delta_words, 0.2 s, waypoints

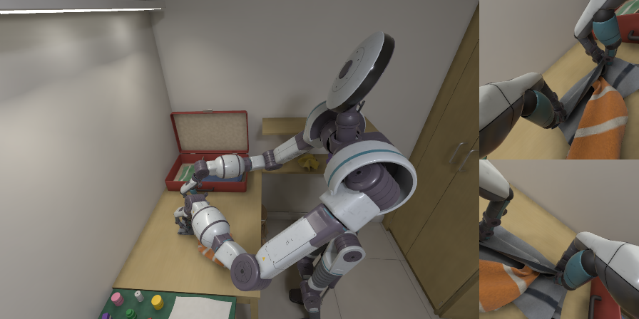R -358 999 1033, 10 99 1, -99 10 2, 0, tips 20 45 154, 27 64 155, 6 62 153. L -351 997 840, 4 100 -1, 94 -5 -34, 0, tips 19 -50 153, 31 -58 153, 5 -67 155. Base. Camera 1056, -3 56 83, 100 6 0

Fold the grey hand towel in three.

R left 2 up 2 tipleft 6 open 27t502485500i503521500m500522502 L left 1 away 1 tipaway 2 tipleft 4 open 25t503519500i500475502m501482500 B500500500
